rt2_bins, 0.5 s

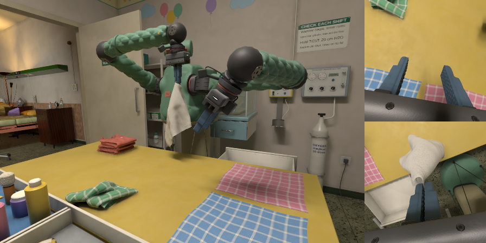R 502 376 1196, 0 0 -100, 2 -100 0, 2. L 701 645 1039, 10 -56 -82, -98 -18 0, 52. Base. Camera 1159 957 1143, -75 -64 -16, -65 76 -2

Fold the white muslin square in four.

0 131 126 102 128 129 94 255 140 142 126 170 136 129 158 128 128 128
